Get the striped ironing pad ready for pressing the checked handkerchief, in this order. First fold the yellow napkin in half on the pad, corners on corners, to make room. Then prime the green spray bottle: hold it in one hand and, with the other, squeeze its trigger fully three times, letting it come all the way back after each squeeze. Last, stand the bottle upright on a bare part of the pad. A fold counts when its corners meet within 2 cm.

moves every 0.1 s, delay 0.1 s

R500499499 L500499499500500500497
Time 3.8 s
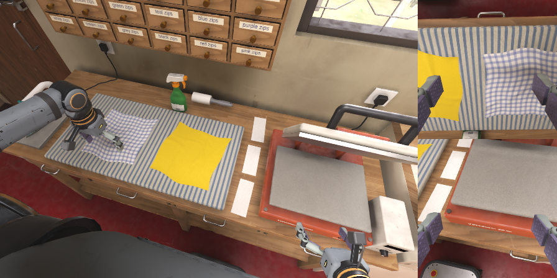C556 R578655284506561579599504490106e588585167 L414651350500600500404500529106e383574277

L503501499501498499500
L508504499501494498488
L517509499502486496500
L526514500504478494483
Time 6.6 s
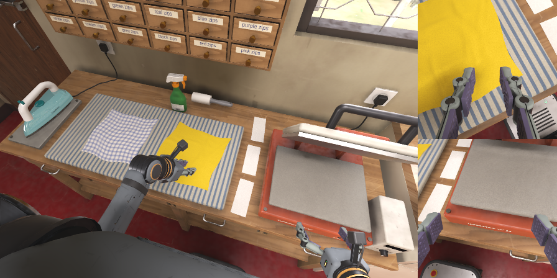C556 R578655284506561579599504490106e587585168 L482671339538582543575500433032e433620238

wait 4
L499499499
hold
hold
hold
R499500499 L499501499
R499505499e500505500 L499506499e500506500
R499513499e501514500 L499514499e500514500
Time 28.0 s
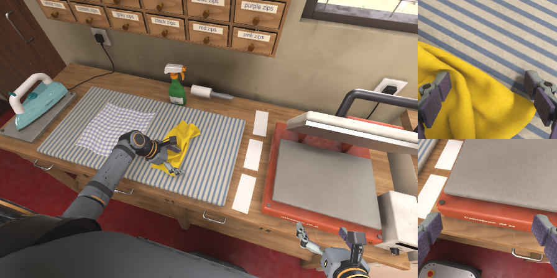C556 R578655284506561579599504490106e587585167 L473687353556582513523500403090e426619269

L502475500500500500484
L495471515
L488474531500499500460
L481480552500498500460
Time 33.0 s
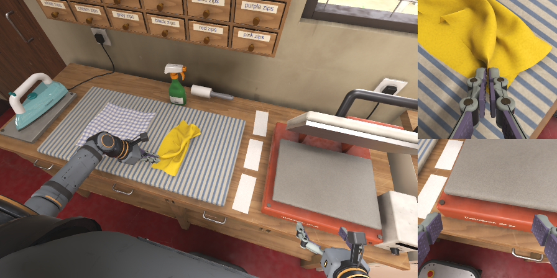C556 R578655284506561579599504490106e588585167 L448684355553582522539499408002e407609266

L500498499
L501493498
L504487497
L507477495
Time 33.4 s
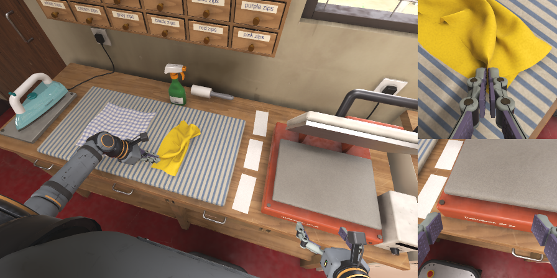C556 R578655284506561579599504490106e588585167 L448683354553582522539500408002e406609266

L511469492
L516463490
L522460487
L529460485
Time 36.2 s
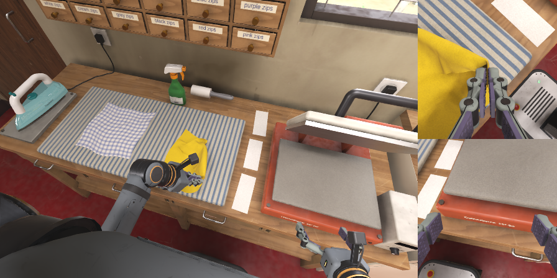C556 R578655284505561579599504490106e587585168 L488667326549582528550500413002e431619234

L459502505500484500500
L460510505501484500500
L467514505501487500500
L475512504501490500500
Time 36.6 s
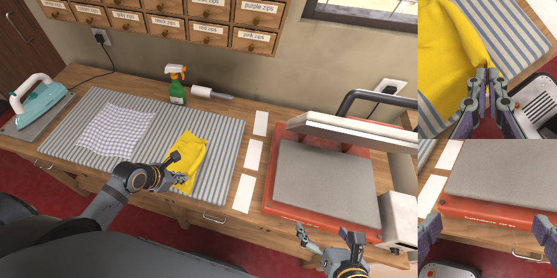C556 R578655284506561579599504490106e588585168 L476668327544582536564499423002e414612235

L485508502
hold
L498501500500498500500
hold
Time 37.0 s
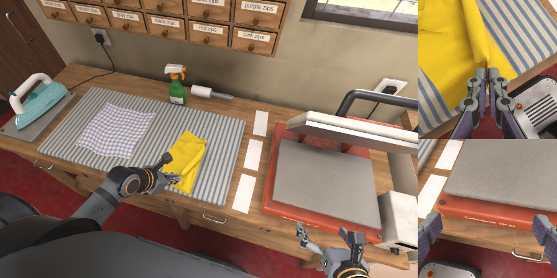C556 R578655284506561579599504490106e588585168 L472671328542582539568500427002e411609235

hold
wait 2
L496503500500499500500
L492507501500498500500
L487513502500497500500
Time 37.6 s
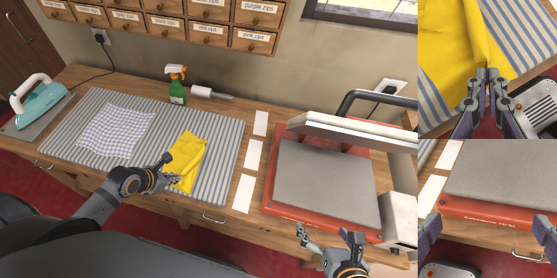C556 R578655284506561579599504490106e588585168 L472671328542582539569499428002e410609235

L483518503500496500500
L480520503500495500500
L480520503500495500500
L482518502500496501500
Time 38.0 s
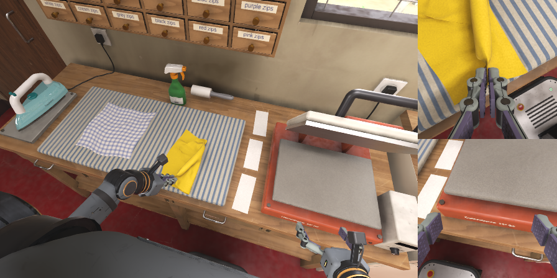C556 R578655284506561579599504490106e588585168 L466677329540582541572499431002e408608236

L484516502500497501500
L487513502
L490509502
L494505501501499500500
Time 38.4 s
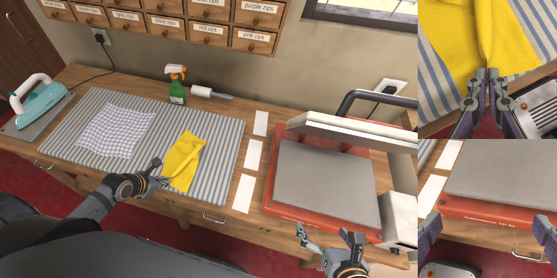C556 R578655284506561579599504490106e588585168 L461682330538582542574500433002e407607237

hold
hold
L500500499
hold
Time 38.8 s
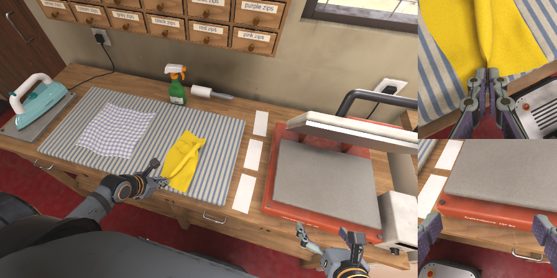C556 R578655284506561579599504490106e588585168 L460683330538582543575500433002e407607237

hold
L500500500500500500519
hold
L500499500
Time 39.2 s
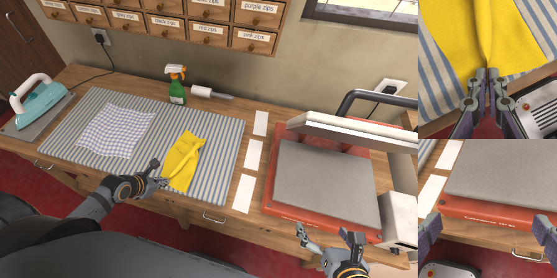C556 R578655284506561579599504490106e588585168 L460683330538582543575500433005e407607237

hold
hold
hold
L500497500500501500500
L500492500
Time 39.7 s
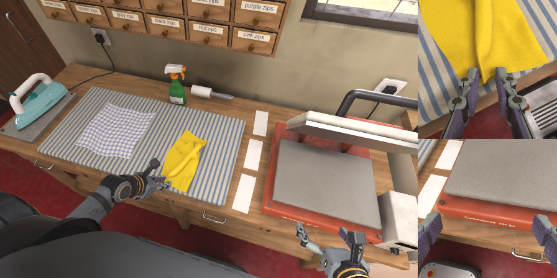C556 R578655284506561579599504490106e588585168 L460683330538582543575500433021e407607237

L500483502500504500500
L500473506500508500500
L501467516500512500503
L502468529500513500500
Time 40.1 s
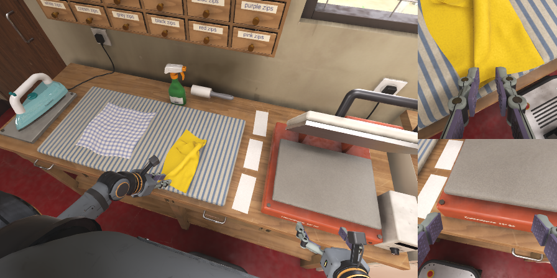C556 R578655284506561579599504490106e588585168 L460677332540582541571500429021e400603243

L503474545500511500506
R500500500 L504483559
L505490567500503500503
L506494569
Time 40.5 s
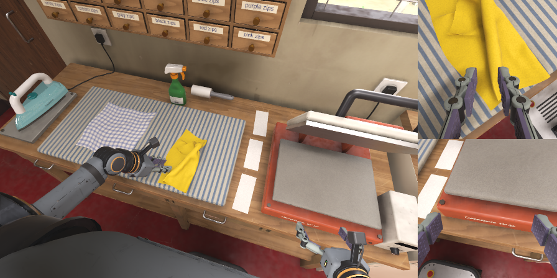C556 R578655284506561579599504490106e588585167 L461670347545582536562500422029e403608257

L506496561
L504497547500500500500
L503498529
L501498514
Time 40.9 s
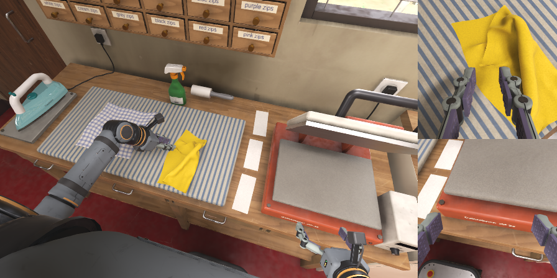C556 R578655284506561579599504490106e587585167 L463669366545582535562499421030e414614269

hold
hold
hold
hold
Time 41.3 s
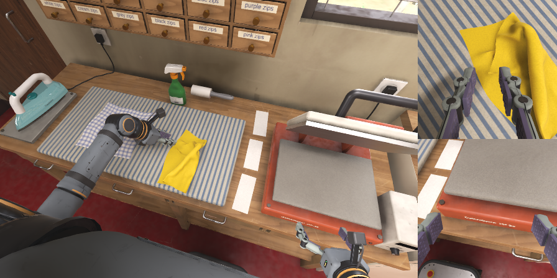C556 R578655284506561579599504490106e587585167 L463668368545582535562499421030e416614271

L502506500501499500500
L504512501501498500500
L507522501501497501500
L509529502502496501500
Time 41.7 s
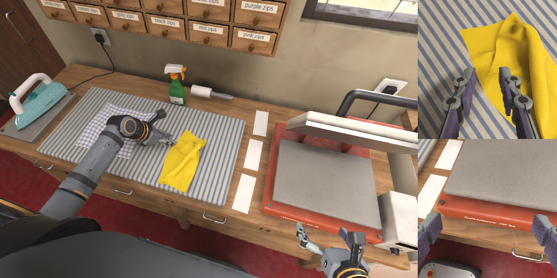C556 R578655284506561579599504490106e587585167 L464671369545582536563500422030e418616270

L511531502
L510528503501497501500
L509522504
L507518504
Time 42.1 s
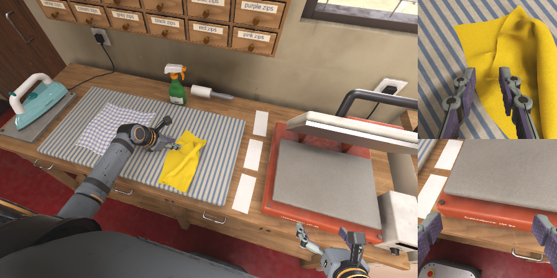C556 R578655284506561579599504490106e587585167 L467681370543582538565501424030e426619270

L505513504
L503509503
hold
L501502500
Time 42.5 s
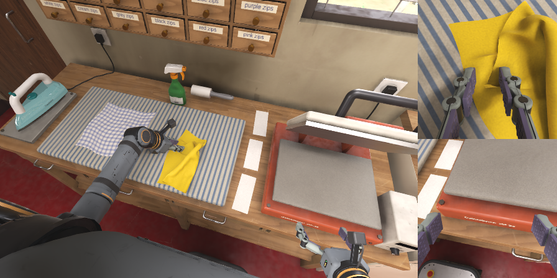C556 R578655284506561579599504490106e587585167 L469685371542582539566502425030e429620272

hold
hold
hold
L500501500501500501500
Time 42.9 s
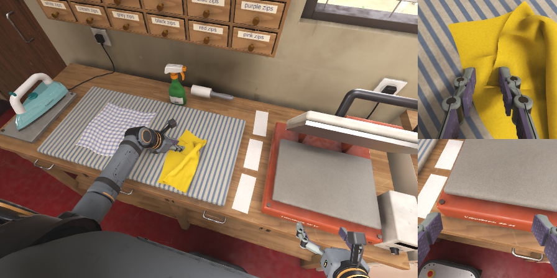C556 R578655284506561579599504490106e587585168 L469685372542582539566502425030e430620272

L500500500502500501490
L501500499502499501490
L502500498502499501490
L502501497
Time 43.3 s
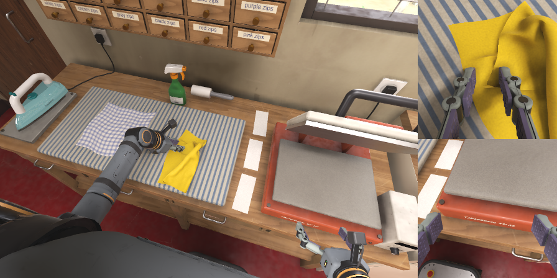C556 R578655284506561579599504490106e587585168 L469685372542582540566503425029e430620271

L502501496500500501490
L502500496500500500490
L502500496500500500492
L502500496500500500495
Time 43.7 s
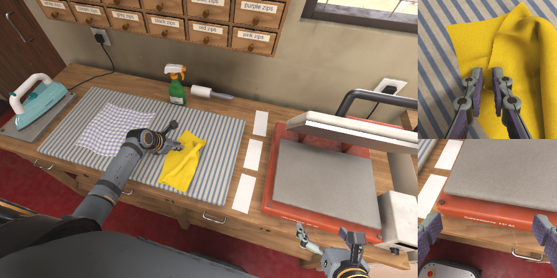C556 R578655284506561579599504490106e587585167 L470685371541582541566504425009e430621270

hold
L501499497
hold
hold
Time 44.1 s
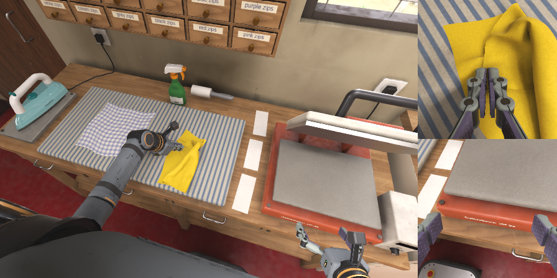C556 R578655284506561579599504490106e587585167 L471685370541582541566504425002e430621269

L500499499
L501494500500501500500
L503488501499502499500
L505478503499503499500
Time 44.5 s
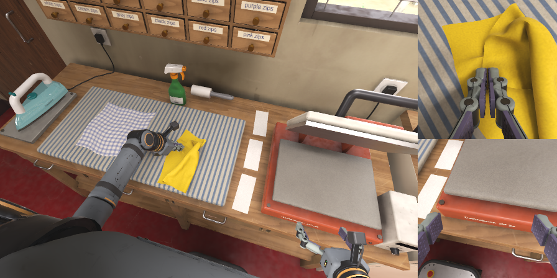C556 R578655284506561579599504490106e587585167 L471684370541582540566504425002e430621269

L506471504498504498500
L506471504
L505477503498503498500
L503486501
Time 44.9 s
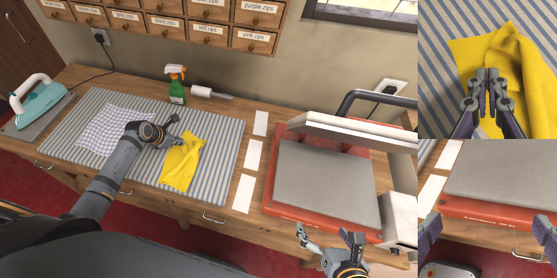C556 R578655284506561579599504490106e587585167 L473676371544582537563501422002e429620272

hold
hold
hold
hold
L503494501500501500500
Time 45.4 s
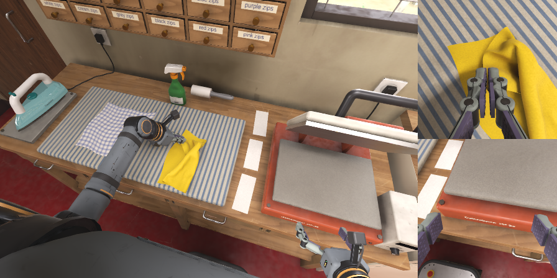C556 R578655284506561579599504490106e587585167 L474674371545582536562500422002e428619272

L506489502500503500500
L513480504500506500500
L518474505500508500500
L524470505500510500500
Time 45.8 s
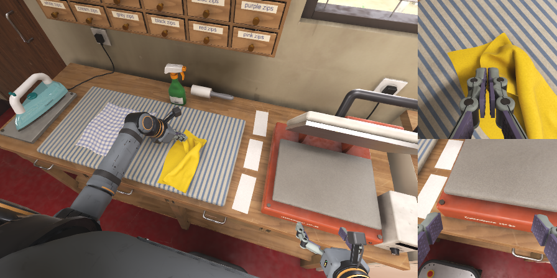C556 R578655284506561579599504490106e587585167 L477669373547582533558500419002e430619275

L528470504500512500500
L533474500500512500500
L536479496500513500500
L539485491500511500500
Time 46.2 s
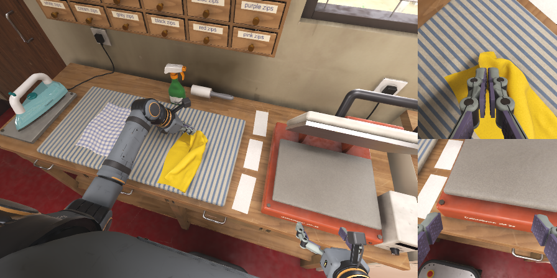C556 R578655284506561579599504490106e587585167 L487661373551582527547500412002e437620280

L539491488500510500500
L538499483500507499500
L537505480500505499500
L534511477
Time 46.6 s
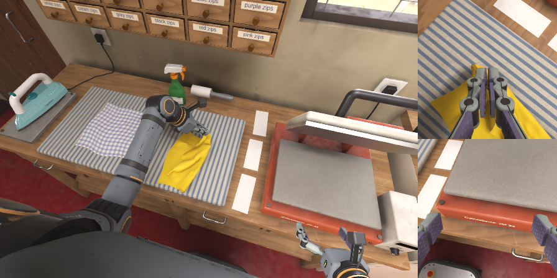C556 R578655284506561579599504490106e587585167 L500659369553582522538500408002e447621278

L531516476500502500500
L527520475
L524522476
L518518480
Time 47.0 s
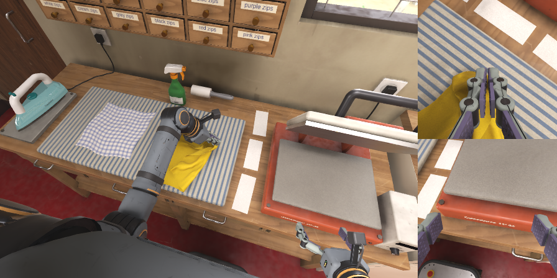C556 R578655284506561579599504490106e587585167 L510666361553582521536500407002e456623271

L513514485
L507507491
L503503495
L500500498
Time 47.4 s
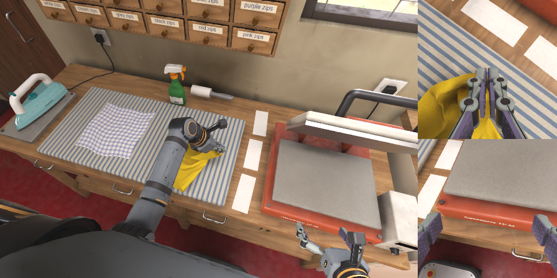C556 R578655284506561579599504490106e587585167 L513669357553582521536500407002e459623268

hold
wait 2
L496496502
L493492506
L487485513
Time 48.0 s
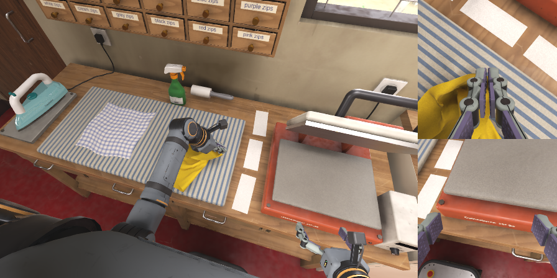C556 R578655284506561579599504490106e587585167 L513669358553582521536500407002e458623268

L481480519
L476478523
L473480525
L470485526
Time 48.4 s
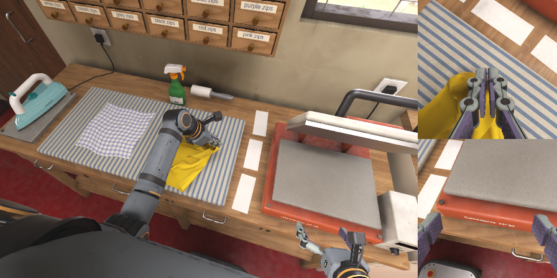C556 R578655284506561579599504490106e587585167 L507663364553582521536500407002e452622275

L468491527
L467498528
L468504528501501500500
L470509527501502500500
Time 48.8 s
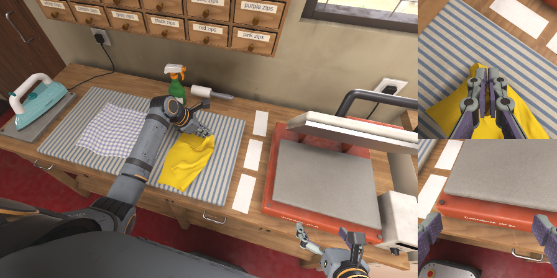C556 R578655284506561579599504490106e587585167 L497661373554582521536500407002e445619284

L473513526501502500500
L477512520500502500500
L483509515
L490505508
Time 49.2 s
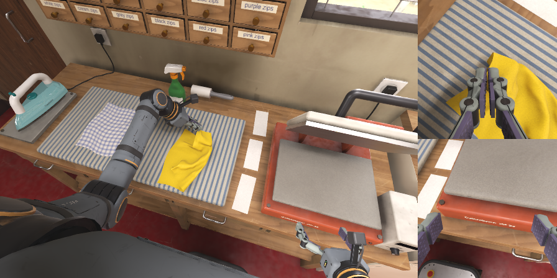C556 R578655284506561579599504490106e587585167 L489665381554582519534500406002e441615291

hold
hold
hold
hold
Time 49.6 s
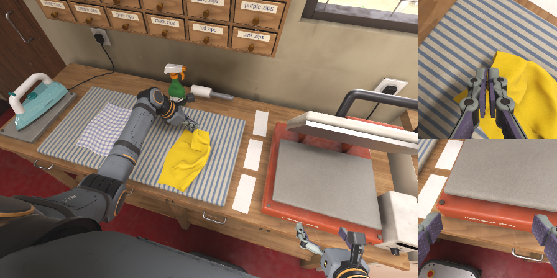C556 R578655284506561579599504490106e587585167 L487666383554582519534500406002e441615292

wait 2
L496504504
L492510509500499500500
L487518516500498500500
L484524521500497500500
